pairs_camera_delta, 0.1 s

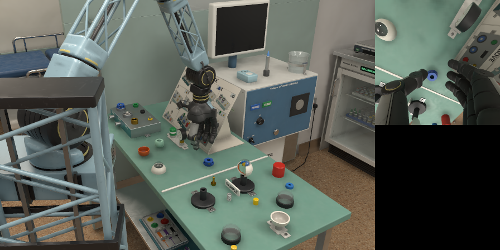R 53 61 1447, 2 87 49, 52 -43 74, 45, tips 0 -36 176, 30 32 178, 0 33 178, -30 33 178. Base. Camera 790, 0 -89 -45

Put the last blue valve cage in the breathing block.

position x=+23 y=+26 z=-15 rotation rx=-0.2 ry=+0.1 rz=-0.2 grip=+1 thumb thumb_x=+0 thumb_y=+0 thumb_z=+0 index index_x=+0 index_y=+0 index_z=+0 middle middle_x=+0 middle_y=+0 middle_z=+0 ring ring_x=+0 ring_y=+0 ring_z=+0 | base forward=+0 left=+0 turn_left=+0.0
